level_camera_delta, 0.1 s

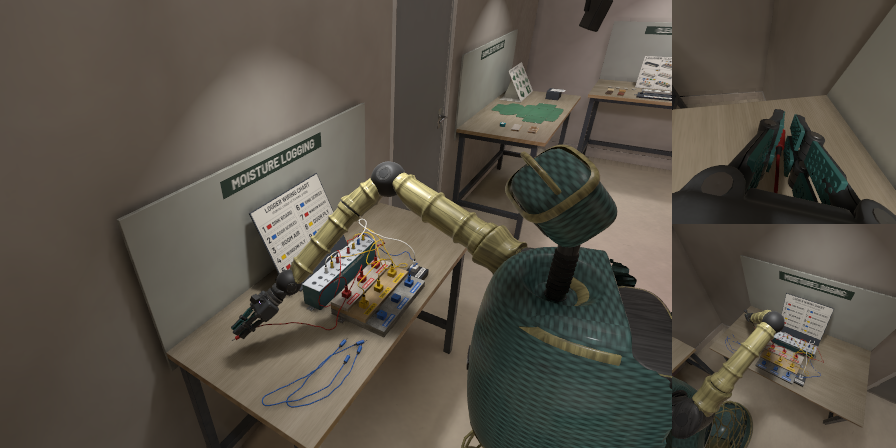R -373 1053 1070, -74 57 -35, -43 0 90, 11. Base. Camera 1166, -2 52 86, 100 5 0

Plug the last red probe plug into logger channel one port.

R500458504509505480489 B500500500
